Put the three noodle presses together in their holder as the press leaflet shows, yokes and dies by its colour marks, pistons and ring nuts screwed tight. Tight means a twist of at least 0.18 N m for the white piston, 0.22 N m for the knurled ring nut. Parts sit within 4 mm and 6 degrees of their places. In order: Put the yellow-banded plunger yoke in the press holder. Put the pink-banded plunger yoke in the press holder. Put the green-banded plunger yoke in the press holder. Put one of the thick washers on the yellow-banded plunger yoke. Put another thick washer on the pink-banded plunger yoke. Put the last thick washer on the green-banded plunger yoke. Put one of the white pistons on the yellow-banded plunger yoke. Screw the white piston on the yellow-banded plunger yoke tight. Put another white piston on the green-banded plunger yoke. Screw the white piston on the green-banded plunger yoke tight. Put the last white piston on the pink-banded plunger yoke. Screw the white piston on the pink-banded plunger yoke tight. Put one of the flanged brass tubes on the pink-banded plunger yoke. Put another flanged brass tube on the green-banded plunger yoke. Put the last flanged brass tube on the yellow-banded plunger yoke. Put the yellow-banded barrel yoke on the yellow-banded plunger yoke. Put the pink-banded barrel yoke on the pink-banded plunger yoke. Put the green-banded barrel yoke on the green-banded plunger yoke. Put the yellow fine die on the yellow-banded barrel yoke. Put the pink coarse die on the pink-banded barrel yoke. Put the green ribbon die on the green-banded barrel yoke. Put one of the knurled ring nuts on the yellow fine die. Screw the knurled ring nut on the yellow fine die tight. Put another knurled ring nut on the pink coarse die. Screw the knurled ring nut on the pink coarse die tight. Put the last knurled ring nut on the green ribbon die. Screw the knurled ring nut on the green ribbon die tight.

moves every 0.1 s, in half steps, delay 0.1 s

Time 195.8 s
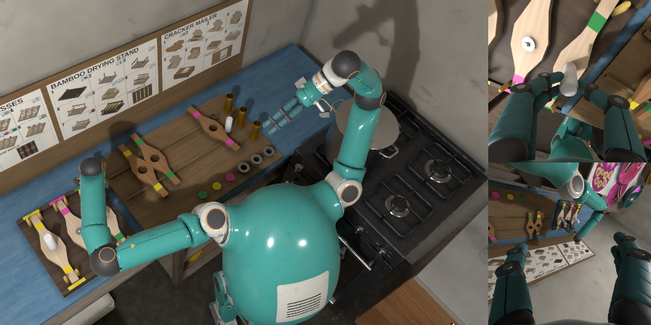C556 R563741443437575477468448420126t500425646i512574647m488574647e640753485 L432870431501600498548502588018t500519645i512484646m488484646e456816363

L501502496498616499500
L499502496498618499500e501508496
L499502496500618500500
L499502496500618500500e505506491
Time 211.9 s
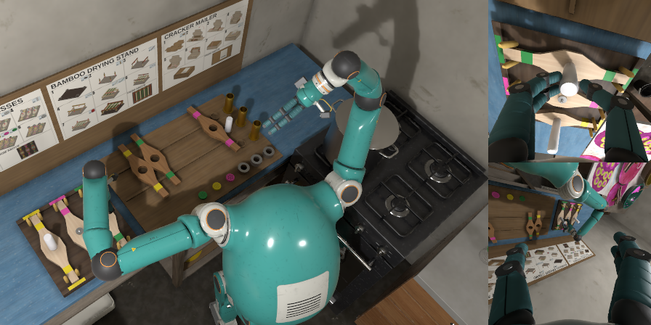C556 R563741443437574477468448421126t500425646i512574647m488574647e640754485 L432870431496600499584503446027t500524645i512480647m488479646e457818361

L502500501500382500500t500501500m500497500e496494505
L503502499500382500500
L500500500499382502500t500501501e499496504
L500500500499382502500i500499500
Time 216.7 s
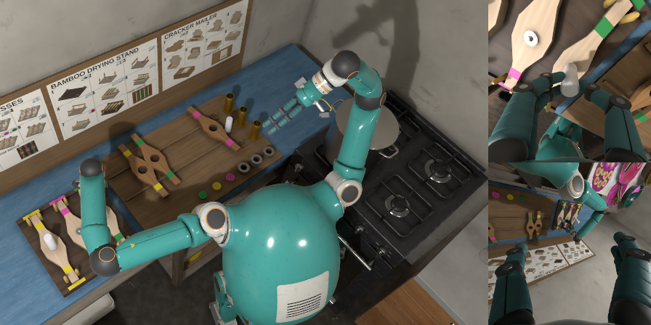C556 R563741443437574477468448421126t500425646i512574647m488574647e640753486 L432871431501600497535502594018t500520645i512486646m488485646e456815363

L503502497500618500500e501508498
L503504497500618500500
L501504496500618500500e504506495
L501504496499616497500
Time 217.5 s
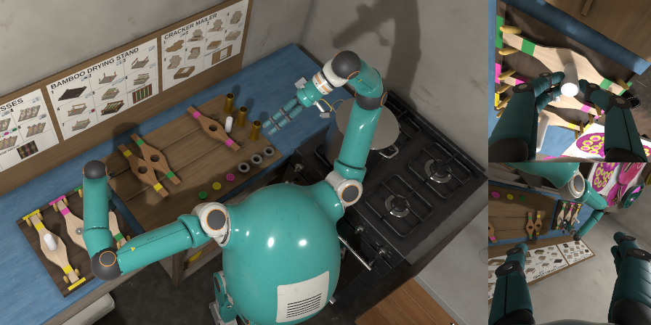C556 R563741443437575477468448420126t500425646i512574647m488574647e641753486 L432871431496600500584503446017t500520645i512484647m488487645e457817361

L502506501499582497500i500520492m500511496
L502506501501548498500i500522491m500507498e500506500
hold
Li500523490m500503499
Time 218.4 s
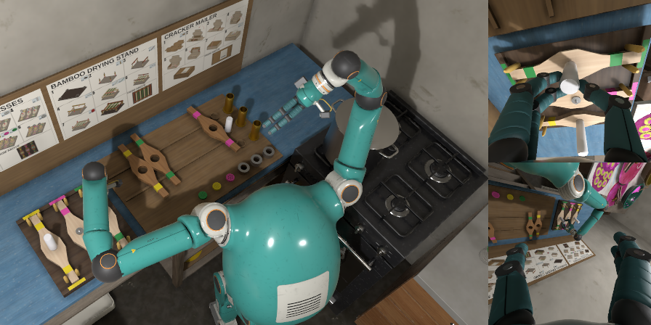C556 R563741443437575477468448421126t500425646i512574647m488574647e641753486 L432871431496600501548503412015t500519644i512481647m488492644e457819360

Lt500503500i500498500m500497501
Lt500504500i500497500m500496501
L502500501t500509501i500491500m500482502
Lt500507501i500492499m500478502
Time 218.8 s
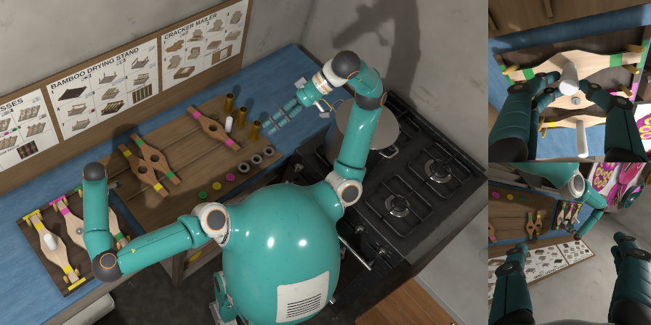C556 R563741443437575477468448421126t500425646i512574647m488574647e641753486 L432872431496600501548503412022t500522644i512478647m488489644e457819360

Li500495499m500479501
Lt500502500m500492500
L500498500m500500501
L500490500m500504500
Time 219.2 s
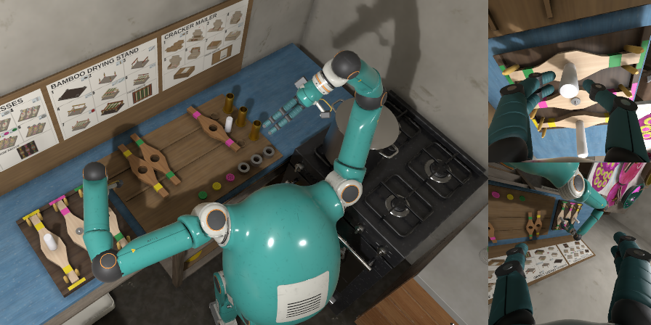C556 R563741443437574477468448420126t500425646i512574647m488574647e641753486 L432872431497600501548502412043t500529645i512471646m488467646e457819360

L500478500m500503500
L504456506500496500500m500502500
L514444515500488500500
L535460538501470498500
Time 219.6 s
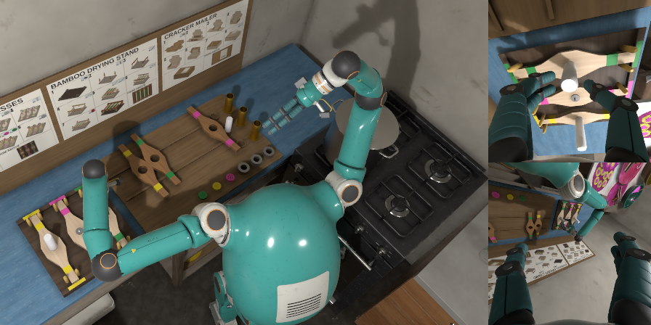C556 R563741443437575477468448420126t500425646i512574647m488574647e641753486 L433867431497600501549503413042t500530645i512471646m488471646e457818361

L557486560501452498500
L568500573501444498500
L570502573501444498500
L570502573503442499500
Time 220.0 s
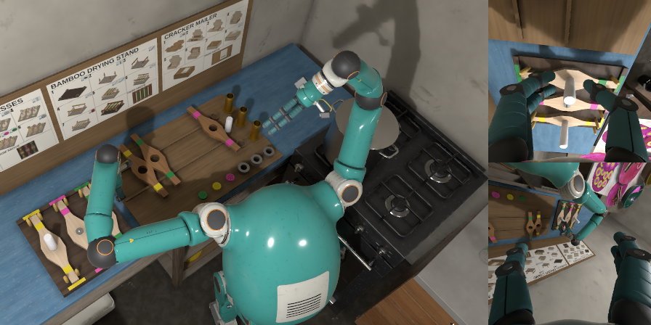C556 R563741443437575477468448420126t500425646i512574647m488574647e641753486 L444861443497600501573503432042t500530645i512471646m488471646e453811369

L568502573503442499500
L568502573503442499500
L568502573502444501500
L568502571501444498500
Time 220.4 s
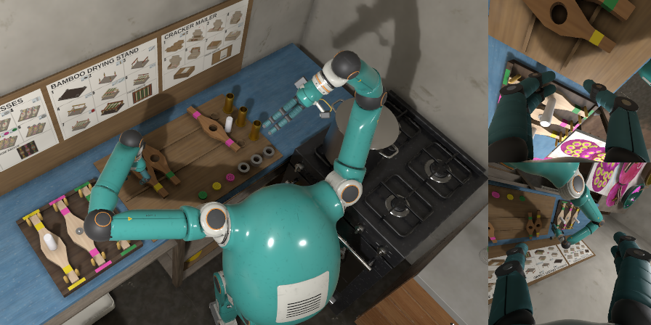C556 R563741443437575477468448420126t500425646i512574647m488574647e641753486 L459862460497600501595503470042t500530645i512471646m488471646e449803386

L568500573503442499500
L568500573503442499500
L566502572503444499500
L568502573503442499500e523474593
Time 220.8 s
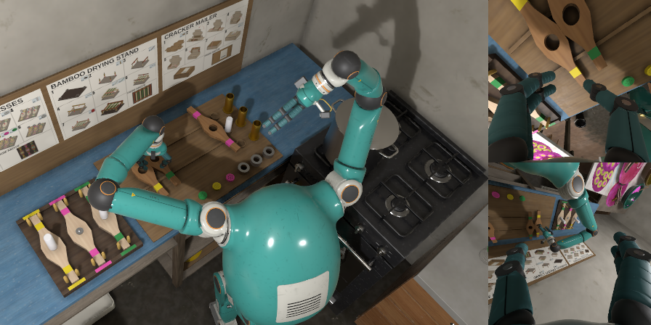C556 R563741443437575477468449420126t500425646i512574647m488574647e641753486 L474862476498600500599502512042t500530645i512471646m488471646e449796407

L568502573503442499500e531474593
L566500572502444501500e536476591
L568500573502444501500e542478591
L568502573503444499500e546484586
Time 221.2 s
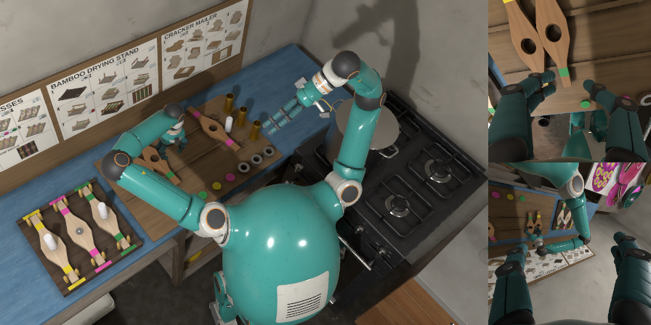C556 R563741443437575477468449420126t500425646i512574647m488574647e640753485 L489862492498600500585502553042t500530645i512471646m488471646e456790428

L567502574503442499500e551488584
L568502573501442498500e555492579
L568502573501444498500e562494577
L568502573502444501500
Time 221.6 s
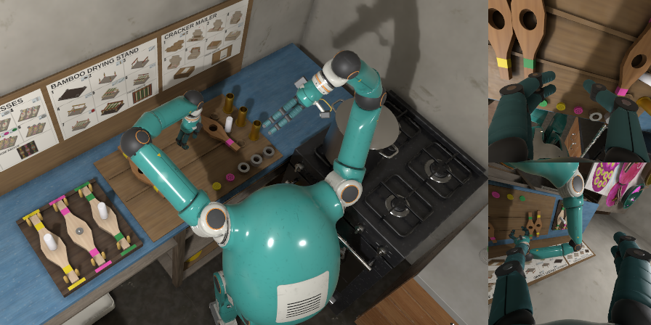C556 R563741443438575477468448420126t500425646i512574647m488574647e640753485 L505862508499600500554501584042t500530645i512471646m488471646e468787447

L568502573502444501500
L568502573502444501500
L568502573502444501500
L568502573503444499500
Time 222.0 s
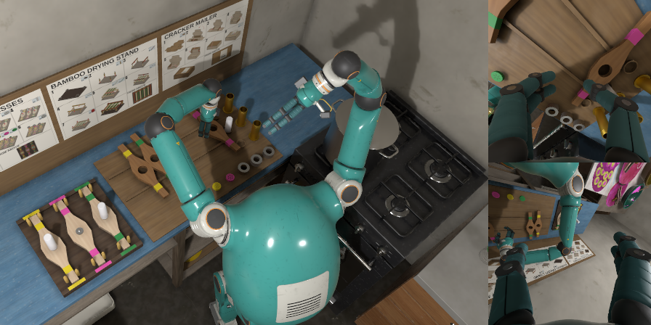C556 R563741443438575477468449420126t500425646i512574647m488574647e640753485 L520863524499600499514501599042t500530645i512471646m488471646e484788462

L568502573503444499500
L568502573502444501500
L562504566502448501500
L546512550502462501500
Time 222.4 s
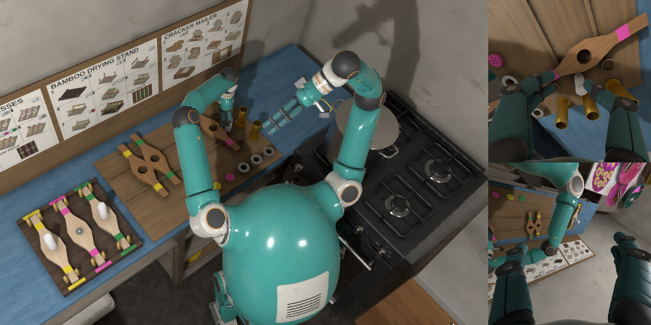C556 R563741443438575477468449420126t500425646i512574647m488574647e640753485 L535863540500600499471500596042t500530645i512471646m488471646e503793475

L529520533503476499500
L513514517503488499500
hold
hold
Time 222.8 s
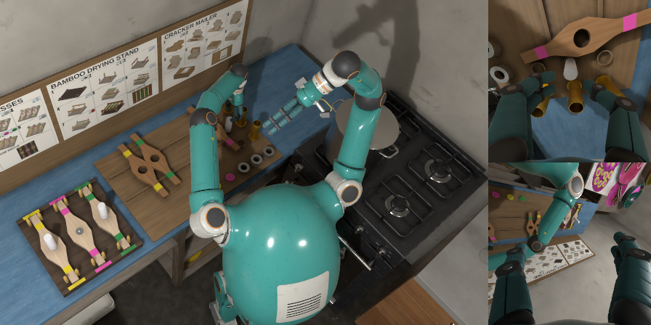C556 R563741443438575477468448420126t500425646i512574647m488574647e640753485 L543866548500600500452500588042t500530645i512471646m488471646e515800480

hold
L496524501
L493548502
L496554501
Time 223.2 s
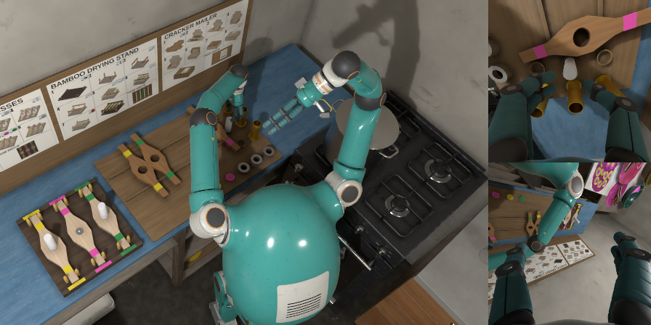C556 R563741443437575477468448420126t500425646i512574647m488574647e640753485 L542868548500600500452500588042t500530645i512471646m488471646e514800480

L498544499e502514505
L501526498
hold
hold
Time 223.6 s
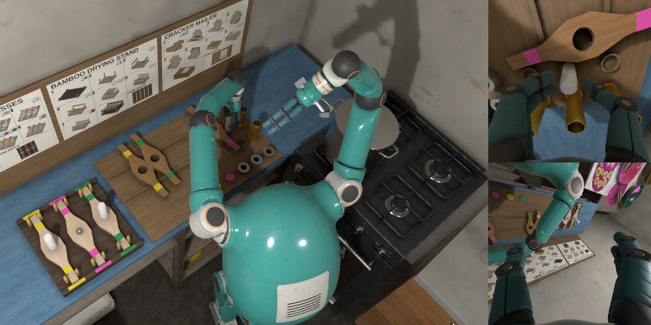C556 R563741443437575477468448420126t500425646i512574647m488574647e641753486 L542877548500600500452500588042t500530645i512471646m488471646e514804481

hold
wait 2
Lt500496500i500504500m500505500
hold
Lt500496500i500504500m500505500
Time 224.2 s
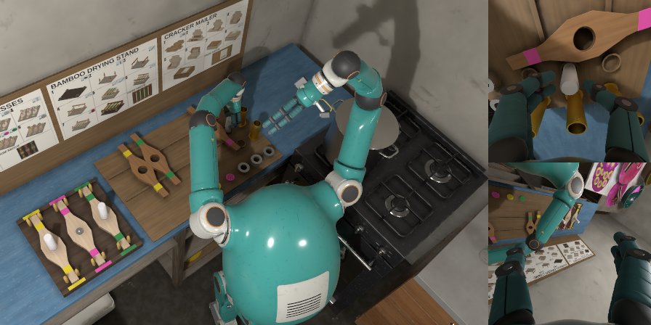C556 R563741443437574477468448421126t500425646i512574647m488574647e641753486 L542878548500600500452500588040t500529645i512471646m488472646e514804481

Lt500496500i500504500m500505500
Lt500496500i500504500m500505500
Lt500496500i500504500m500505500
Lt500496500i500504500m500505500
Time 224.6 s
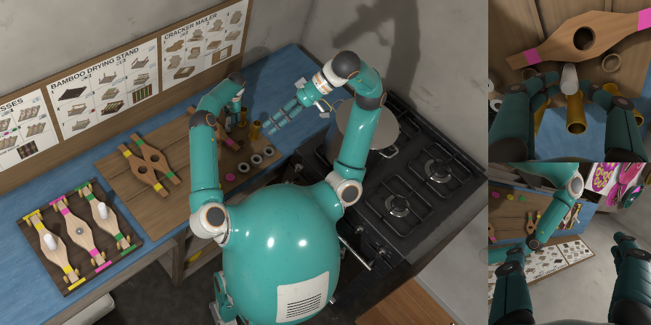C556 R563741443437574477468448420126t500425646i512574647m488574647e641753486 L542878548500600500452500588029t500523645i512477646m488479646e514804481

Lt500496500i500504500m500505500
Lt500496500i500504500m500505500
Lt500501500i500504500m500499500
Lt500499500i500501500m500501500
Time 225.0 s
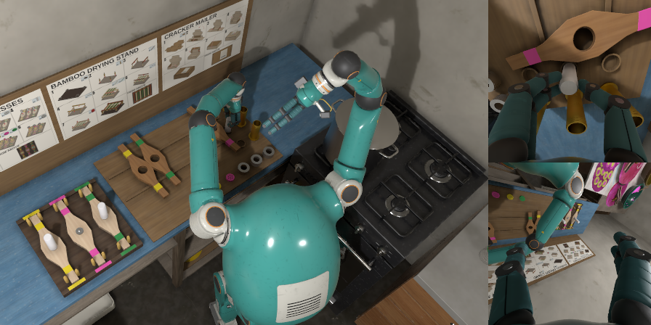C556 R563741443437575477468448420126t500425646i512574647m488574647e641753486 L542878548500600500452500588022t500520646i512481646m488483647e514804481

Lt500492498i500504499m500506498
Lt500486495i500507497m500510496
Li500508497
L500486500t500488495i500509497m500510497
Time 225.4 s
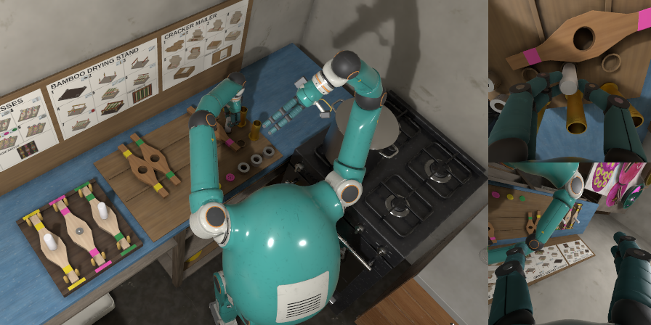C556 R563741443437575477468448420126t500425646i512574647m488574647e641753486 L542878548500600500452500588019t500519645i512482646m488483647e514804481

L498462499
L485448488500492500500
L464448464500478500500
L445458445500466500500
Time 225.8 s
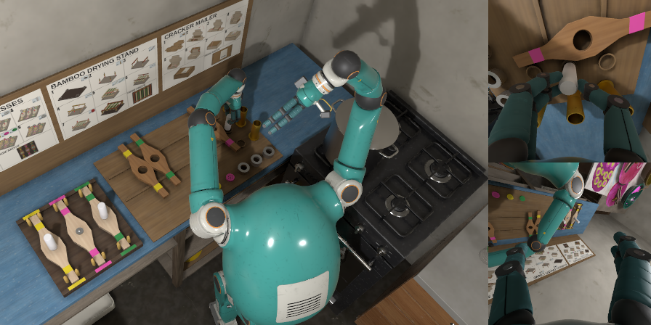C556 R563741443437574477468448421126t500425646i512574647m488574647e641753486 L540871547500600500450500587019t500518645i512482646m488484647e512800479

L435472433498460499500t500488496i500510497m500511496
L432482427498456499500t500486495i500511497m500513496
L432486427498456499500t500484494i500512496m500514495
L432484427498456499500t500483493i500513495
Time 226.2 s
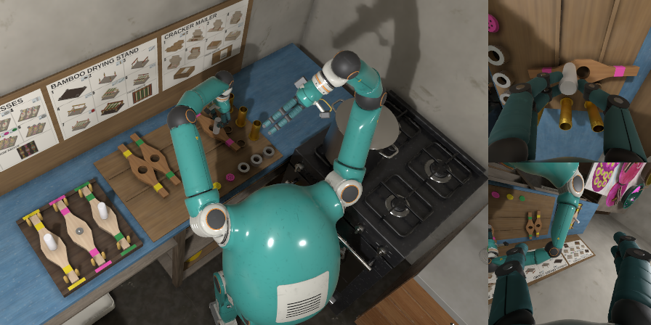C556 R563741443437574477468448421126t500425646i512574647m488574647e641753486 L527864534500600501427500569019t500518645i512482646m488484647e495787469

L430484427499456502500e445458434
L432484429499456502500e441472433
L432484429498456499500t500486494i500510496m500512495e430492429
L433484430498458499500t500484494i500512496m500513495e428506428
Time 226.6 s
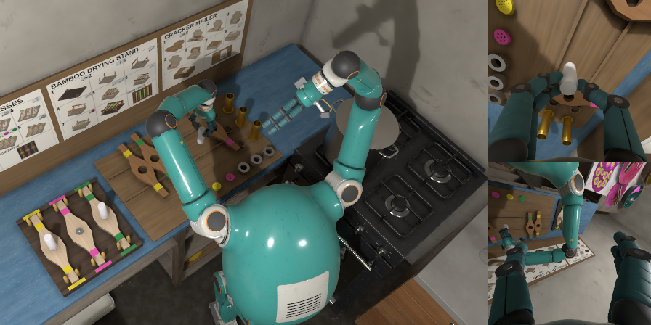C556 R563741443437574477468448421126t500425646i512574647m488574647e641753486 L512861517500600501409499540018t500518645i512482646m488484647e481778454

L432486427498456499500t500486495i500511497m500512496e429514424
L432484429500456500500t500488495i500509497m500510496e435518420
L433484430497458501500e442522418
L432486427497456501500t500487495i500510496m500511496e447526416
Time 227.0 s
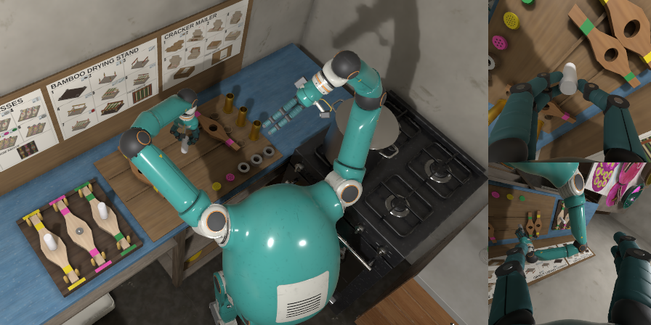C556 R563741443437574477468448420126t500425646i512574647m488574647e641753486 L497858502501600501400500508018t500518645i512482646m488484647e465781437

L432484429500456500500t500485494i500511496m500513495e452530413
L432484429500456500500t500484494i500512496e459534411
L433486430497458501500t500486495i500511497m500512496
L433484430497458501500t500484494i500512496m500513495
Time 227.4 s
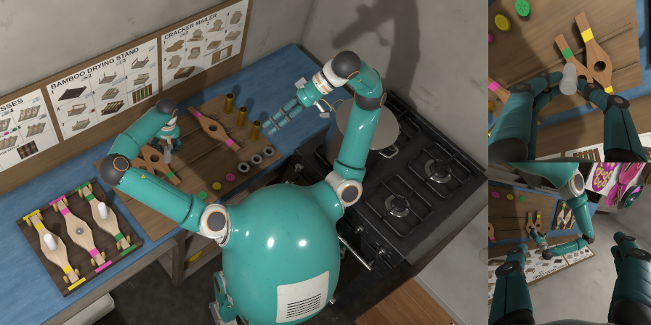C556 R563741443437574477468448421126t500425646i512574647m488574647e641753486 L481854486500600501403501474018t500518645i512482646m488484647e454788417

L432484429500458500500t500483493i500513495m500514495
L432486429500456500500t500486495i500511496m500512496
L433484430497456501500t500484493i500512495m500513495
L432484429497456501500t500483493i500513495m500514495
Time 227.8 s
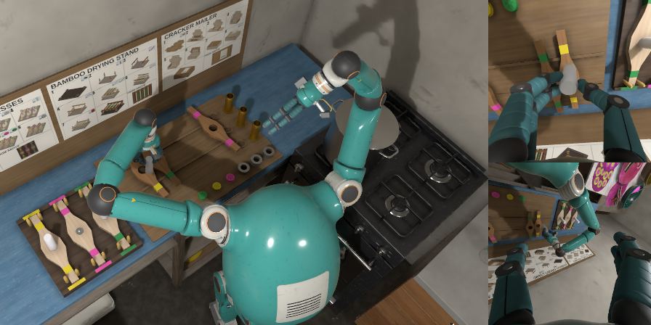C556 R563741443437574477468448420126t500425646i512574647m488574647e640753485 L466851470500600501417501444018t500518645i512482646m488484647e450796397

L433486430500458500500
L432486429500458500500
L432484429497458501500e510530442
L432486429497456501500e514516448
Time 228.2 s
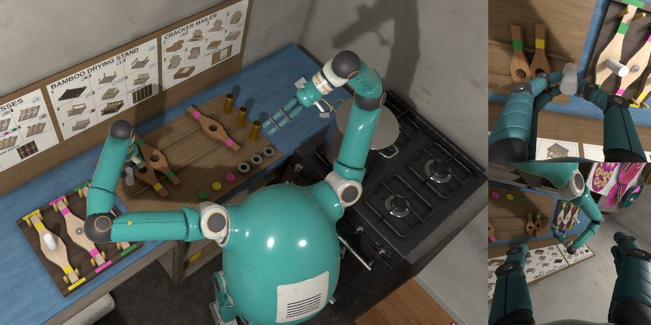C556 R563741443437574477468448421126t500425646i512574647m488574647e640753485 L451848454501600501440501420018t500518645i512482646m488484647e450806381

L432486429497456501500e518510449
L433490430499458502500t500486495i500511496m500512496e518508453
L432492429500456500500t500484494i500512496m500513495e522496455
L432500429500456500500t500486495i500511496m500512496e525484458
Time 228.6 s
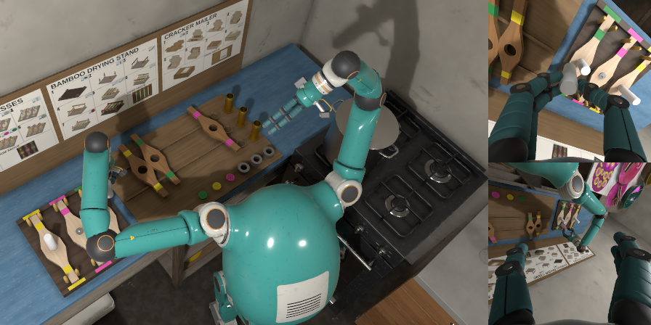C556 R563741443437575477468448421126t500425646i512574647m488574647e640753486 L436845438500600500469500405018t500518645i512482646m488484647e453809370

L432514429497456501500t500488496i500509497m500510497e526480462
L434526434499458502500t500487495i500510496m500511496e526474467
L439542438500462500500i500509497m500510496e523484472
L452550449500470500500t500485494i500511496m500512495
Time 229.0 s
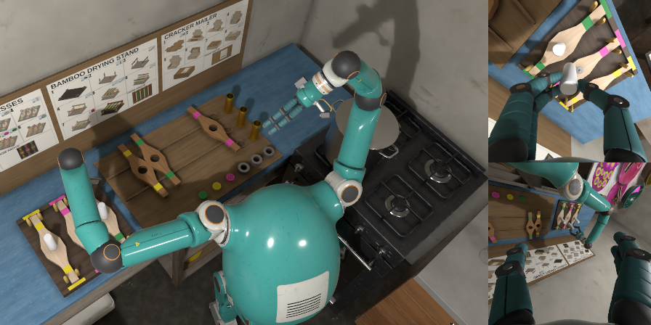C556 R563741443437574477468448420126t500425646i512574647m488574647e640753485 L421847423500600500503500400019t500519645i512482646m488484647e459805361

L471548469499482502500t500484493i500512495m500513495
L484534484499490502500t500483493
L496514494
Lt500486495i500510497m500511496
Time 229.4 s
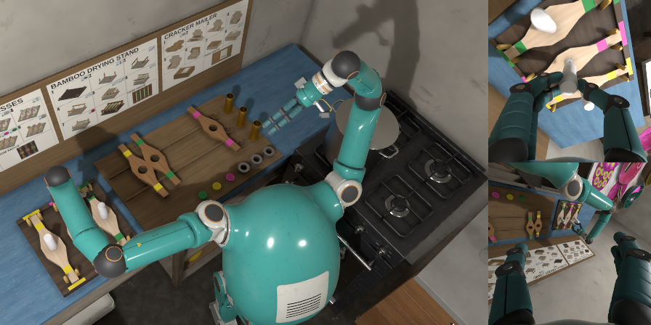C556 R563741443437575477468448420126t500425646i512574647m488574647e640753485 L413857415500600500519500402018t500518645i512483646m488484647e461804358

Lt500488496i500509497m500509497
hold
hold
hold
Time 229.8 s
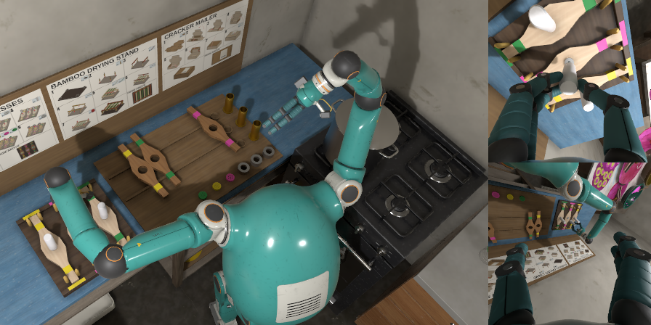C556 R563741443437575477468448420126t500425646i512574647m488574647e640753485 L413858415500600500519500402019t500519645i512482646m488484647e461804358

L499498502
hold
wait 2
L503518499502500501500
L503534499
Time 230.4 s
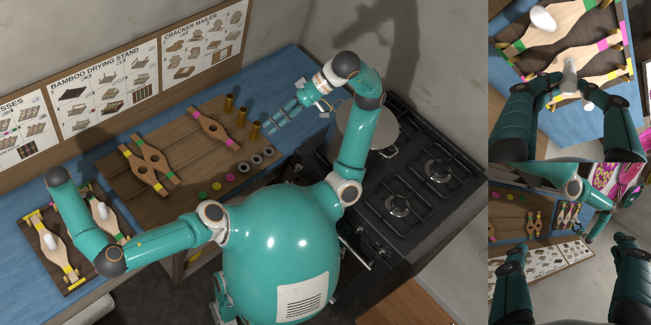C556 R563741443437575477468448420126t500425646i512574647m488574647e640753485 L413857415500600500519500402019t500519645i512482646m488484647e461804358

L501538496502500501500
L501534496503500503500e503510491
L501526496
L500518500
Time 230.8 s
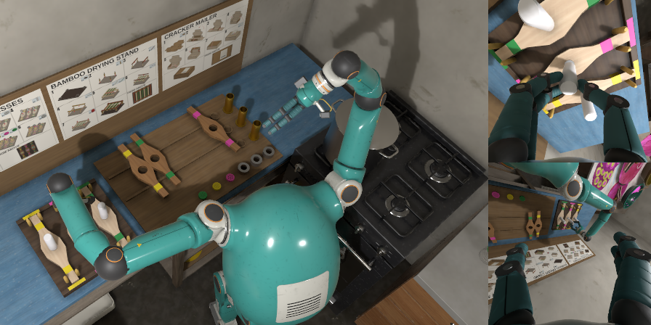C556 R563741443437575477468448420126t500425646i512574647m488574647e640753485 L414865414499600502519502402019t500519645i512482646m488484647e462805357

L500518500
L500516500
L500510500
hold
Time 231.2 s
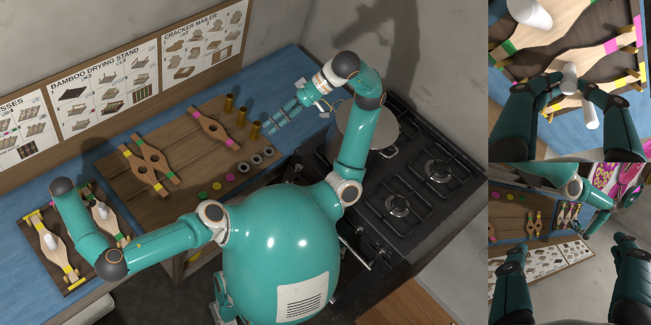C556 R563741443437575477468448421126t500425646i512574647m488574647e640753486 L413869414498600502519502402019t500519645i512482646m488484647e462806356

Lt500486495i500510497m500511496
Lt500485494i500511496m500512495
L500504500501506498500t500483493i500512496m500514495
L500504500501534498500m500513495
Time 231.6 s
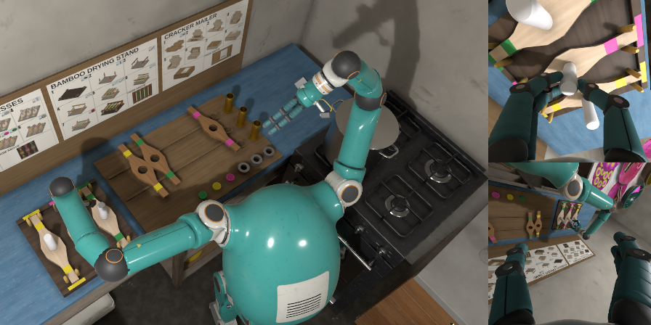C556 R563741443437574477468448421126t500425646i512574647m488574647e640753486 L413869414498600502518503402018t500518645i512482646m488484646e462806356

L502502501500568500500e497508501
L501502503500596500500
L502504501500612500500e495510502
L502504501500618500500
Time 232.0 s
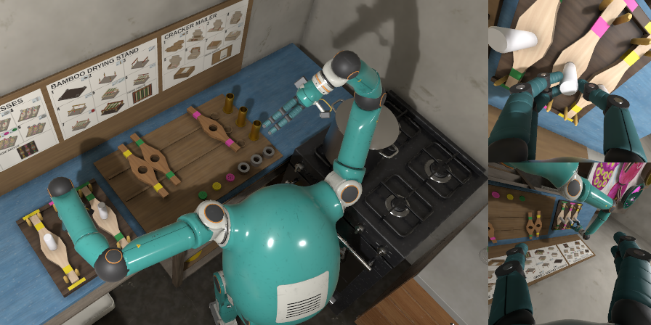C556 R563741443437575477468448420126t500425646i512574647m488574647e640753485 L413869415500600503464503407018t500518645i512482646m488484646e462807357

L504502501501620498500e494508504
L504502501499618497500
L504504501500620500500e494508506
L504502499500620500500
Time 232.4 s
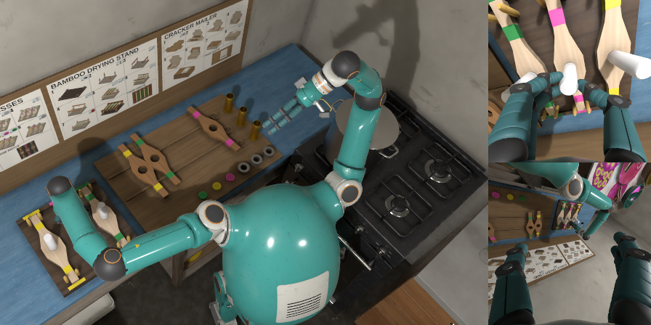C556 R563741443437575477468448421126t500425646i512574647m488574647e640753486 L413869415502600502405502470018t500518645i512483646m488484646e461808357

L505502498501620498500e497508501
L503504497499618497500
L503502497498620499500e497508501
L503502497500618500500
